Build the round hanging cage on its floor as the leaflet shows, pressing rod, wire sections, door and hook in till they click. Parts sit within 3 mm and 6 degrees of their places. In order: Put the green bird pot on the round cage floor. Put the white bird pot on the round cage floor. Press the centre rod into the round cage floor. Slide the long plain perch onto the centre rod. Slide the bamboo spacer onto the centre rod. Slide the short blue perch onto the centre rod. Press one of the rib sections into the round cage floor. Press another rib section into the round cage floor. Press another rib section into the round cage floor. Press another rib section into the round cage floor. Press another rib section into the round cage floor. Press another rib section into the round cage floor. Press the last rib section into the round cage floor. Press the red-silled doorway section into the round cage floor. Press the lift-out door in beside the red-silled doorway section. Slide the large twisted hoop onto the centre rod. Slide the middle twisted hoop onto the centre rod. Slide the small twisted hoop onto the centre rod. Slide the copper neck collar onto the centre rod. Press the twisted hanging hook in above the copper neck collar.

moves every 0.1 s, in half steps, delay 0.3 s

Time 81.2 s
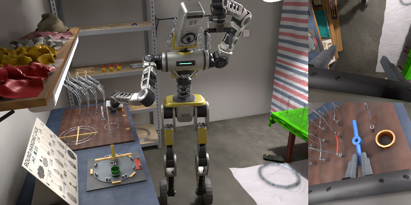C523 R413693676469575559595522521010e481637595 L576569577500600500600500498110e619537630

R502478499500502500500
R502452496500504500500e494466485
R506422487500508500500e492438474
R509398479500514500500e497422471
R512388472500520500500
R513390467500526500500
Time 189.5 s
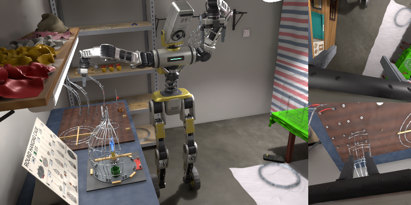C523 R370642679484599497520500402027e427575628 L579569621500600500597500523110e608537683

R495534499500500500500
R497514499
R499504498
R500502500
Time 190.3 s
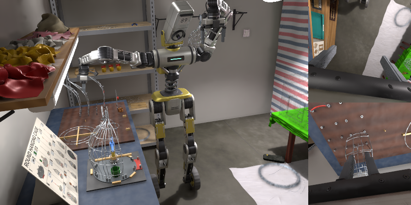C523 R368653678485599497521500402027e424578629 L579569621500600500597500523110e608537683

hold
hold
hold
R497482499
R498464497
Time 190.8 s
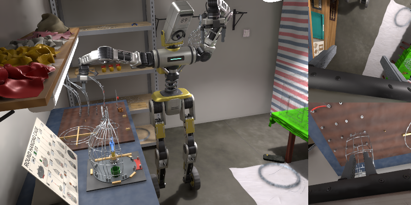C523 R368653678485599497521500402021e424578629 L579569621500600500597500523110e608537683

R511448482499508503500
R528442465499520503500
R550438446501530502500
R562438432500538500500
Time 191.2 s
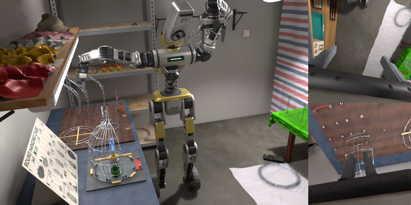C523 R368648677485599497520500402021e424577629 L578569621500600500597500523110e608537683

R569438428500542500500
R571440427501544502500
R570442425501544502500
R571450422500544500500
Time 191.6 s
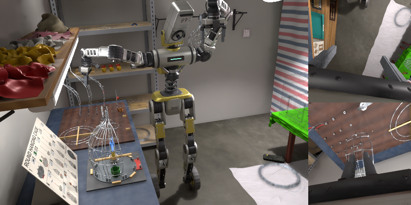C523 R379634665483599501496500400021e440575619 L579569621500600500597500523110e608537683

R573472421500544500500
R573496421500544500500
R558512437500536500500e573542490
R539518459500524500500e551530496
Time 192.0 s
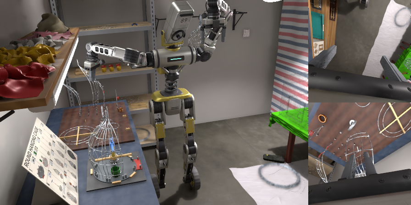C523 R394623648483598507464500407021e463579610 L579569621500600500597500523110e608537683

R517514481500512500500
hold
R500500500
hold
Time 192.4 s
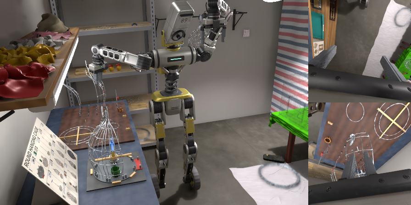C523 R406625637484598511443500418021e479589607 L579569621500600500597500523110e608537683

hold
hold
B503500504
B511500514
R501500497 B523501528
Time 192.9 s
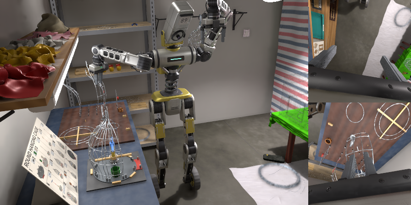C523 R406625637484598511443500418021e480589607 L579569621500600500597500523110e608537683

R503500494 L504502495 B535501543
R505500493 B544502555
B551503564
L503500501 B555504569
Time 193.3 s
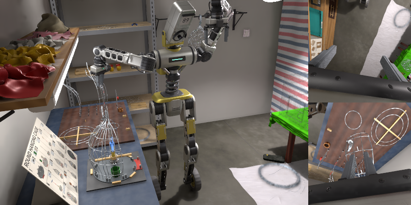C523 R411625624484598510448500415021e485589601 L585569618500600500596500529110e610537682

B557504572
B556503571
B552503566
B546503558
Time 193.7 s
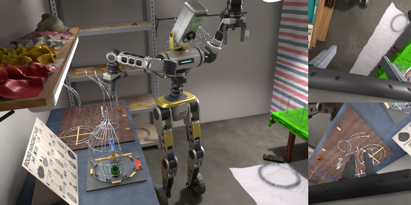C523 R437625581482598507465500406021e513590575 L609569610500600500588500547110e620537678

B538502547
B527501535
L496500500 B515500520
R495500503
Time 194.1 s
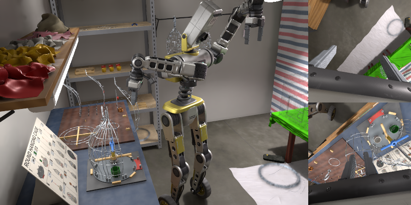C523 R470625546481598504484501401021e547590554 L633569607500600500578500563110e631537676

R493500504 L494498501
hold
hold
hold
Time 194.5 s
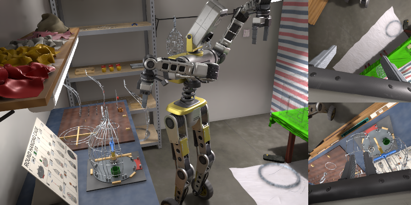C523 R480625538481598502489500401021e559590548 L639569607500600500574500567110e635537676

hold
hold
R497506486500504500500
R492514470500510500500
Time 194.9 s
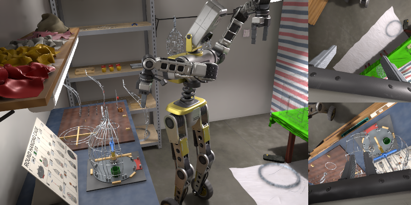C523 R479625538481598502489500401021e558589548 L638569607500600500574500567110e635537676

R485526442500518500500
R478534418499524503500
R475542404499530503500
R475546399498532501500
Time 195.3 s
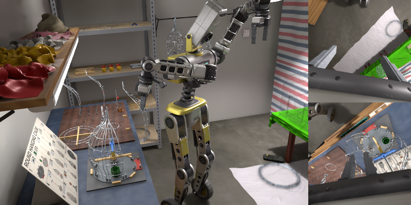C523 R478627534481598504484500401021e557591547 L638569607500600500574500567110e635537676

R474546398498532501500
R470544404498530501500
R465540428498524501500
R461534456498518501500
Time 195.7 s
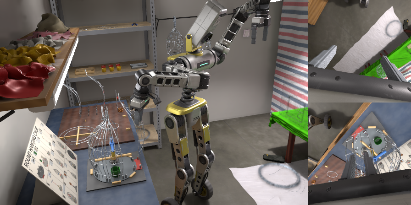C523 R472637513481598508462501407021e547597541 L638569607500600500574500567110e635537676

R460524486498510501500
R464514509498504501500e476500495
R477508513
hold
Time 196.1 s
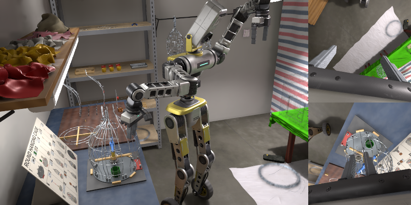C523 R465645500483598511448501415021e533601536 L638569607500600500574500567110e635537676

hold
hold
R500498500
hold
R498498501
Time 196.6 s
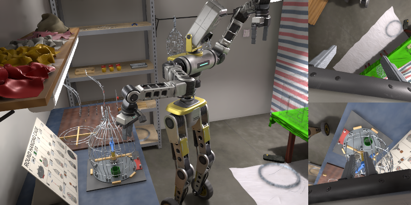C523 R461646502482598511447500415021e530602535 L638569607500600500574500567110e635538676

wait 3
R497502502500502500500
R495506503
R497510502
R498512501
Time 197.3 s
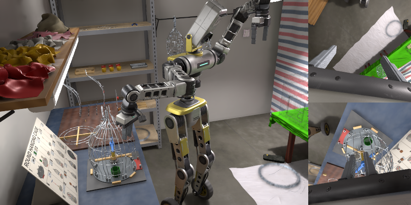C523 R460646502482598511447500415021e530601535 L638569607500600500574500567110e635538676

R500516500
R500520500
R500522500
R500518500
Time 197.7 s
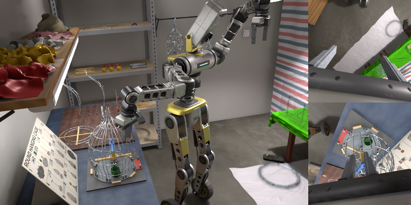C523 R460649502482598511446500416021e529602535 L638569607500600500574500567110e635538676

hold
R502504499
hold
hold
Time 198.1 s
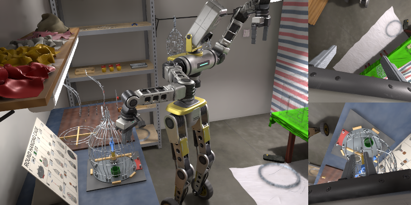C523 R460652502482598511446500416021e530605535 L638569607500600500574500567110e635538676

R502514499
R501522497501500497500
R501530497
R500538496
R501540495
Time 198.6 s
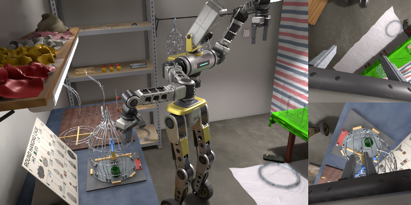C523 R460652502482598511446499416021e530605535 L639569608500600500574500567110e635537676

hold
hold
hold
R501528497
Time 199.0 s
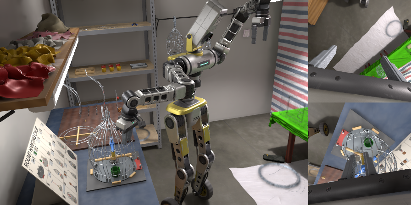C523 R460653502482598511446499416021e529605535 L639569609500600500574501567110e635537676

R501520497
R500510500501500497500
R500502500499500498510
R500500500499500498506
hold
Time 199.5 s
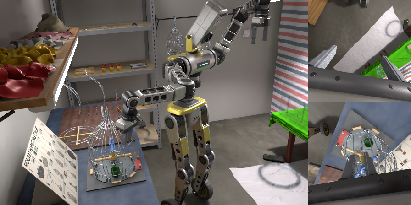C523 R460653502482598511446500416021e529605535 L639569608500600500574500567110e635538676

hold
R502496499
R505480497
R510462494
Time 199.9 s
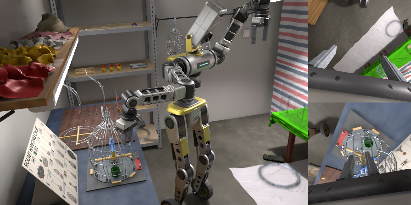C523 R460653502483598510446500416027e530605535 L638569607500600500574500567110e635538676

R521460488501498502500e510474501
R533468486501494502500
R545478495501478502500
R554488506501462502500
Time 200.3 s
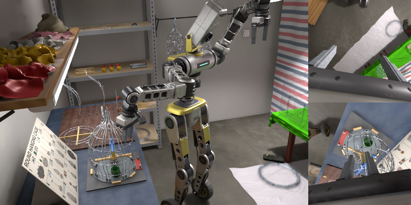C523 R461647501483598511446500416027e530603535 L638569607500600500574500567110e635538676

R559490519501446502500
R561490530502436503500
R561488534502432503500
R561488534502432503500e575490542
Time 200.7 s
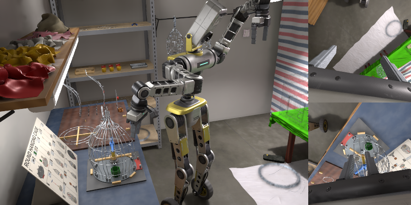C523 R472643501480598507465499406027e539600537 L638569607500600500574500567110e635537676

R556490530501436502500e570486545
R552492526501444502500
R536494519501460502500
R522496510501476502500
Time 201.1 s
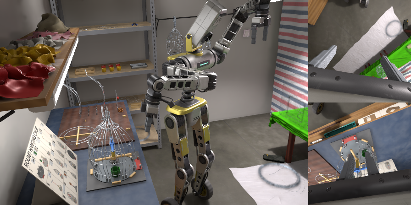C523 R485640508476597496515500401027e557600546 L638569607500600500574500567110e635537676

R509498504
R501500502500498500500
hold
hold
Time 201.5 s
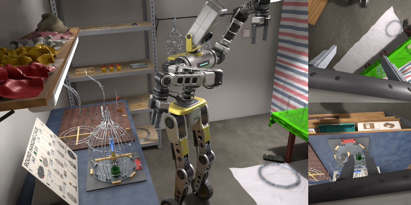C523 R492639512476597490540500408027e566599553 L638569607500600500574500567110e635537676

hold
hold
R502502499
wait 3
B498500497
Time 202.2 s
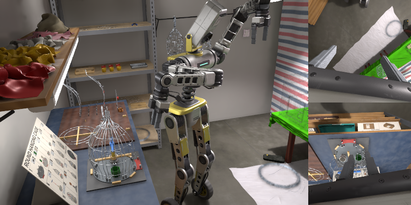C523 R492639512477597490540500408027e566599553 L638569607500600500574500567110e635537676

B492500489
B484500477
R495500503 B475501465
L494498501 B467501455
B461502445
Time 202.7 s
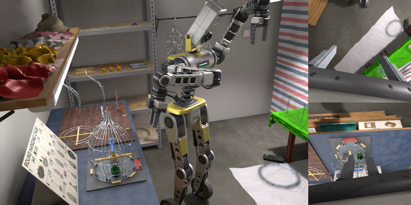C523 R488639514476597490538500408027e564599554 L636569607500600500576500565110e634537676

R497500502 B455503437
L500500500 B451503431
B448503426
L498500501 B446504423
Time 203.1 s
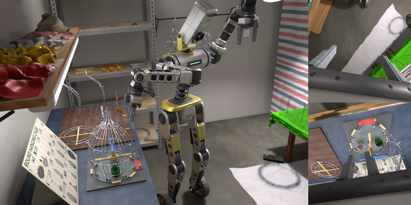C523 R458639537475597494524500403027e542599563 L618569606500600500585500553110e628537675

B446504423
R501498502 B447504424
B449504427
B452503432
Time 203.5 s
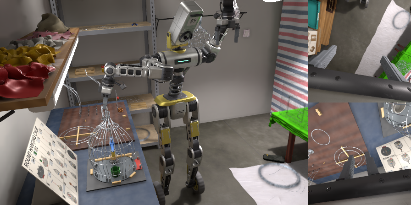C523 R420640580475597500502500400027e509599585 L592569611500600500594500533110e617537675

B457502439
B463502447
L503500498 B470502457
R502500496 B477501468
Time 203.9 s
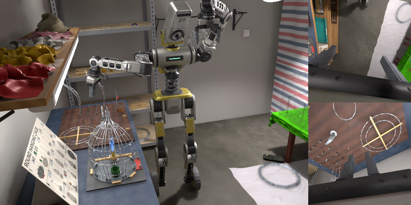C523 R394639627475597505480500402027e481599614 L569569621500600500599500512110e607537678

B486500480
B494500491
R501502495 L502502496
hold
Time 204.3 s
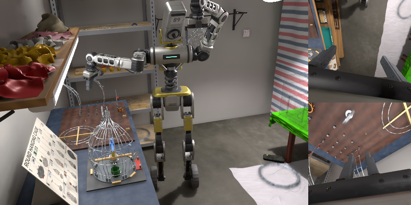C523 R385639656476597508468500405027e468599635 L557569629500600500600500500110e601537681

hold
hold
hold
hold
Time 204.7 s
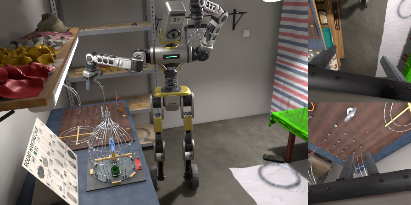C523 R384639657476597508468500405027e467599637 L557569629500600500600500499110e601537681

R485500511500492500500
R466502524500480500500
R437506543501466502500
R416506558499452503500
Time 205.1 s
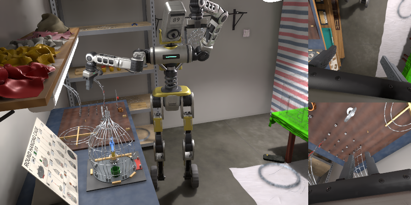C523 R384639657476597508468500405027e467599637 L557569629500600500600500499110e601537681

R410506563499448503500
R415506560499450503500
R438504545499462503500
R462502526501478502500
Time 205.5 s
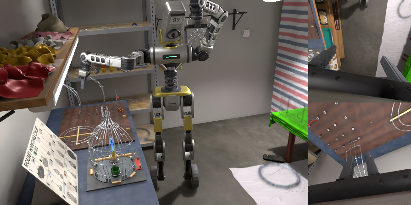C523 R369640668473596501496500400027e453596639 L557569629500600500600500499110e601537682

R484500512501490502500
hold
hold
hold
